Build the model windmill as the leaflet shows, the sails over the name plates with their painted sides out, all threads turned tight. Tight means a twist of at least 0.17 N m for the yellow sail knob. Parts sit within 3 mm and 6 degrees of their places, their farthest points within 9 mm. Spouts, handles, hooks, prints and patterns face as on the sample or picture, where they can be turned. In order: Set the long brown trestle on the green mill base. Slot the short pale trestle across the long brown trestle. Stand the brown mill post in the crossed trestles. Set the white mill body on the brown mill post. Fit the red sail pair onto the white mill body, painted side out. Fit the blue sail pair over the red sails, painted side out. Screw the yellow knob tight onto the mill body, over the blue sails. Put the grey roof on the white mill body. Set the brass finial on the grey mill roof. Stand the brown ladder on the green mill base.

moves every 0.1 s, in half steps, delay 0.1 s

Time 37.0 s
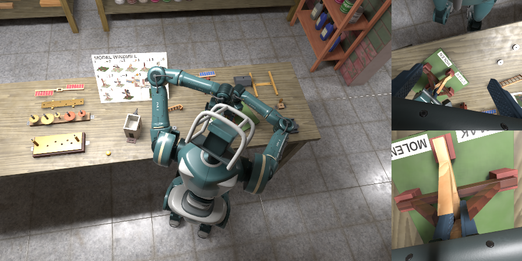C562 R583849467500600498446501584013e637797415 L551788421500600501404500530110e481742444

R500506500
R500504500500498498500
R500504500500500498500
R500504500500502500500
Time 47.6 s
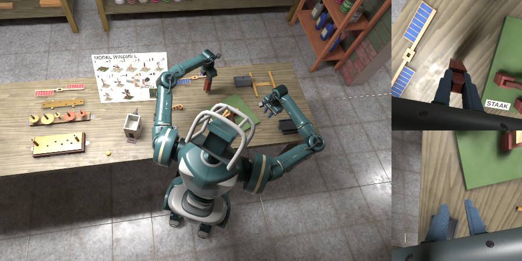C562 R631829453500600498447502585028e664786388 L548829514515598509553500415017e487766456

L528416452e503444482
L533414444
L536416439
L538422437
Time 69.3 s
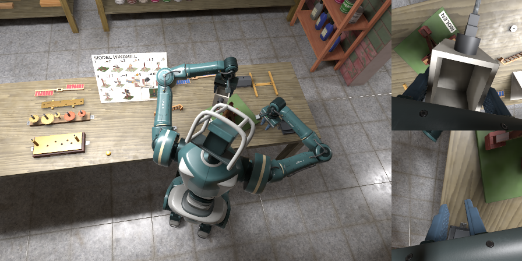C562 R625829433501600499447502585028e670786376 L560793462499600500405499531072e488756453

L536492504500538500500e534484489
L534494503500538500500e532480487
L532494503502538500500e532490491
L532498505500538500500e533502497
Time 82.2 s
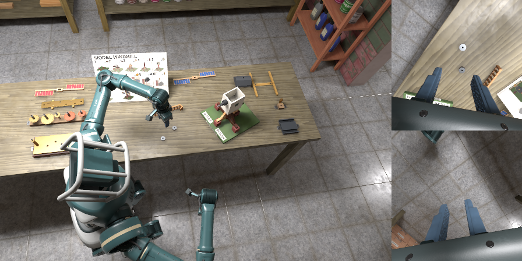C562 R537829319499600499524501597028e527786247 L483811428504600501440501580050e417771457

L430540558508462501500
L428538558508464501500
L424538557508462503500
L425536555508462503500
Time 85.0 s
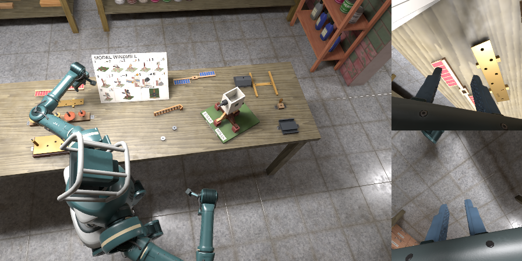C562 R537828319499600499524501597028e527786247 L350845499472595515454500411050e338800422

L417512528502462502500
L419512524502462502500
L424514521502462502500
L428518519502462502500e521502532
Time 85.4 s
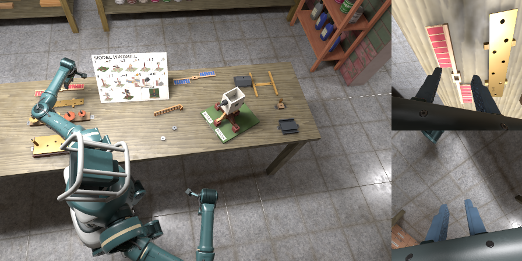C562 R537828319499600499524501597028e527786247 L332848505468595507481501402050e341798427

L437522516499462504500e527502535
L446522512497466504500e530498541
L460518508498474502500
L475512504498482502500
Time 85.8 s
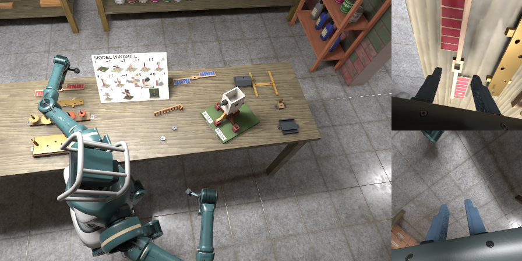C562 R537829319499600499524502597028e527786247 L321852507466594498504499400050e346799433

L490506502500490502500
hold
L500500500
hold
L500502500
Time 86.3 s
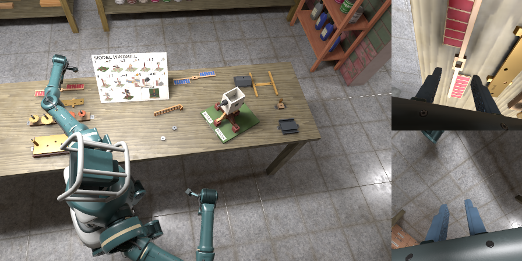C562 R537828319499600499524502597028e527786247 L319853507466594495510499401050e348798436

L500508500
L498518498
L493534495
L489548494
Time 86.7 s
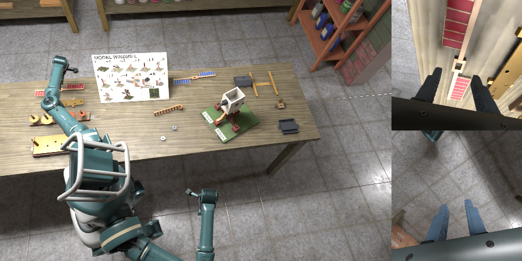C562 R537829319499600499524501597028e527786247 L319857507466594496510499400050e348799436

L486548496
L488540498
L492526499
L496514499
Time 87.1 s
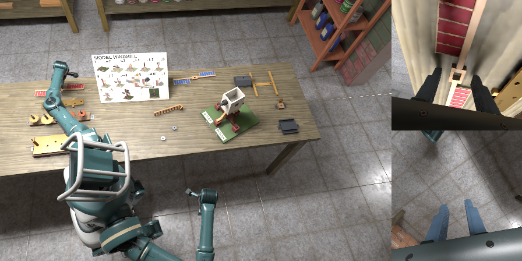C562 R537828319499600499524502597028e527786247 L316866506466594495510499400050e350802436

hold
L498500500500498500500
L500500500500498500460
L500500500500500500460
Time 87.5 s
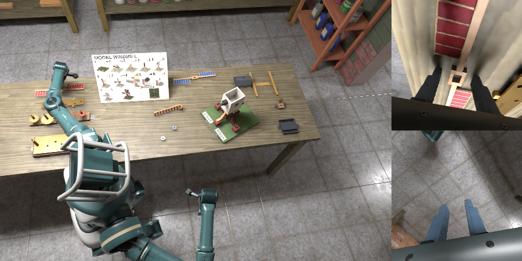C562 R537829319499600499524502597028e527786247 L316866506466594495511499401050e350802436

L500500500500500500460
L498500500500500500460
hold
hold
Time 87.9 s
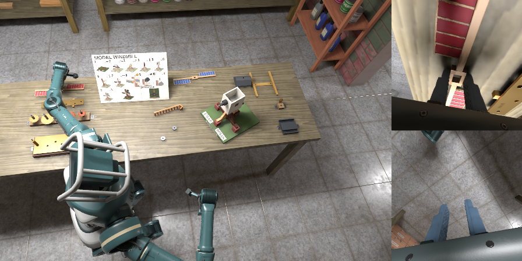C562 R537829319499600499524502597028e527786247 L316866506466594495510499401024e350802437

hold
hold
L500490500e498504498
L500478498
L501462492502498498500
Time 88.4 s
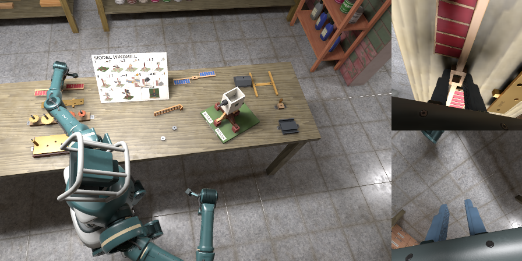C562 R537828319499600499524502597028e527786247 L316864506466594495510499401023e349802436

L502444484505496497500
L512432474507496495500
L525428468509496493500e458492447
L544428464510498487500e462500444
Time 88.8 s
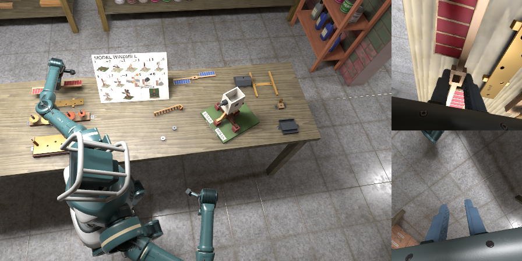C562 R537828319499600499524502597028e527786247 L317852502469595499513503401023e344799430

L563432461511500483500e468506446
L583440462507506483500
L597450464503510480500e481486467
L607458466499512478500e483462477
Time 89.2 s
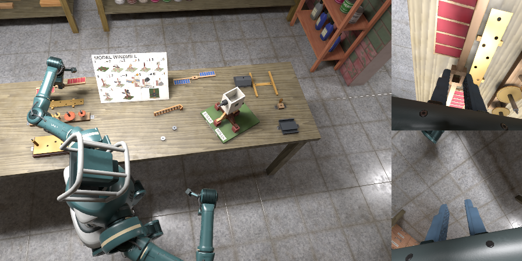C562 R537829319499600499524502597028e527786247 L332838494479598506511509401023e337799419

L609466464495512477500e488452486
L613472461490514476500e493450493
L614476459488514476500e498466500
Re500500502 L614476457486512475500e503472507
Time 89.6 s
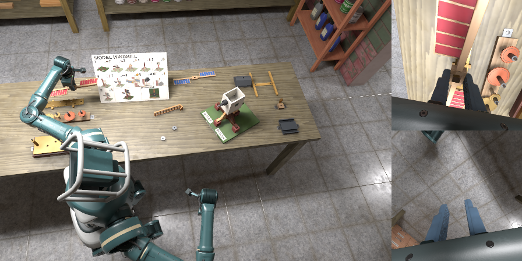C562 R537829319499600499524502597028e527786247 L357830485496600503502503400023e334789415

L612478455484510473500e506468511
L613478451480510473500e508476515
L612478447478510472500e511492522
L612476447476508472500e511504522
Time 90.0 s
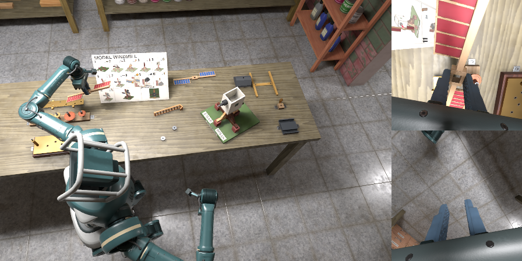C562 R537828319499600499524501597028e527785247 L380825475514599490494491401023e335784418

L610476444476506472500e514510526
L608474442474506474500e515516531
L606470444472504473500
L602470445470502473500
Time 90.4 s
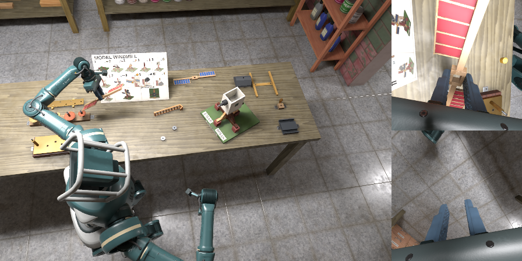C562 R537828319499600499524501597028e527786247 L400820465529592474487477403023e337786422

L598470444468500473500
L593466446468500475500
L587464449468498475500e522512530
L584462452467496477500e518514525
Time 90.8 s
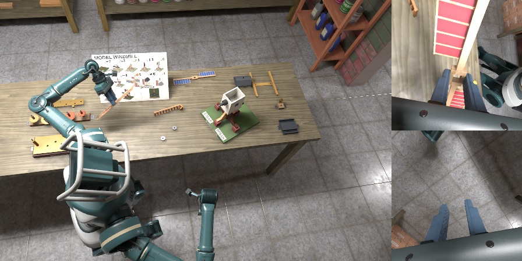C562 R537829319499600499524502597028e527785247 L420814453544578455481459411023e341787428

L580462456465494476500
L575462461465494478500
L570464464467494481500
L565462470466494483500
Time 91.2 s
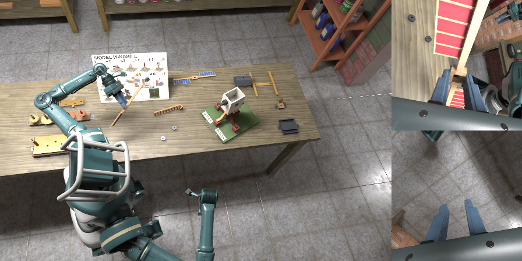C562 R537828319499600499524501597028e527786247 L437806444557556440476441423023e345789433

L563462473466492483500
L560462477464490482500
L560462481464490484500
L557464485464490486500
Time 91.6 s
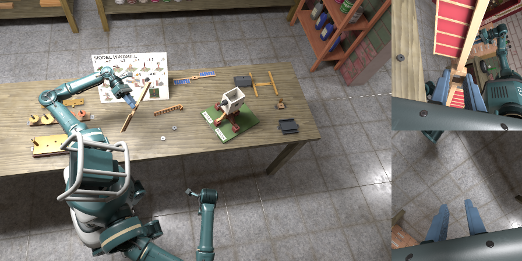C562 R537828319499600499524502597028e527786247 L450798438566532432472427438023e349789437

L552466488466490487500
L550466492466490487500
L549468498465490489500e522508518
L548470501463490490500e522510518
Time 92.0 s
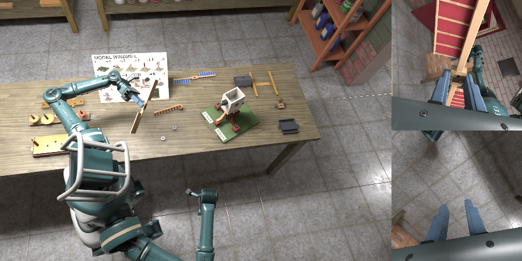C562 R537829319499600499524502597028e527786247 L461790435573507432468416457023e353790441

L546472505463490492500
L543474507463490492500
L545476511463488492500
L542478515462488494500
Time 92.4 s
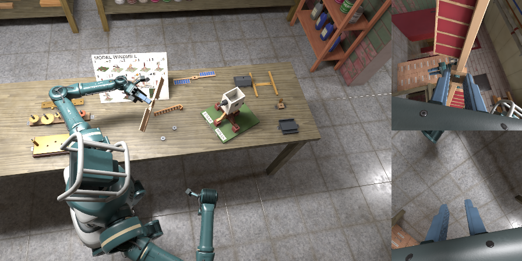C562 R537828319499600499524502597028e527786247 L471784436577484438464409479023e358791445

L542482517462490494500
L542486519464490496500
L541488521462490496500
L539490522462490496500
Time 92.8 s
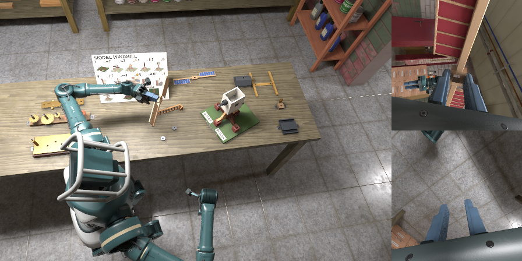C562 R537828319499600499524502597028e527786247 L481780440580464453461408505023e365790450

L541494525462490498500
L540498527462492500500
L540502527462492500500
L540506527462492500500
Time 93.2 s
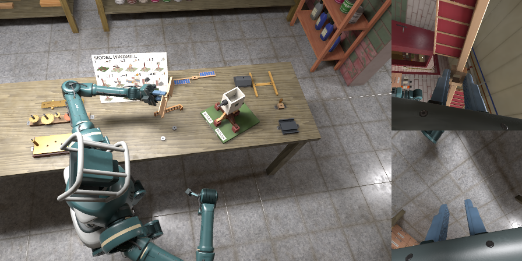C562 R537829319499600499524502597028e527786247 L490779446582452470460413528023e373789454

L540508527462492500500
L540512527462492500500
L541514525462494500500
L543518525461494502500
